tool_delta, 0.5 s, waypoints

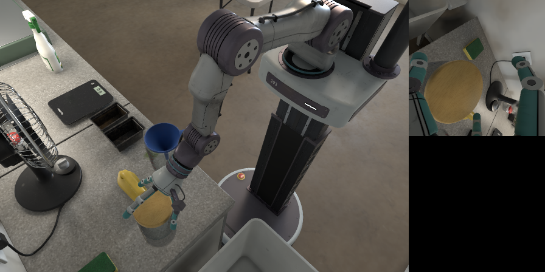R -132 658 278, -59 66 -47, -81 -43 40, 119, tips 0 -80 116, 55 32 124, -75 43 112. Camera 858, 1 79 61, 100 -2 0

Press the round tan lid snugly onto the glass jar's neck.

R536525420500500500500t500504503i509506495m510494507
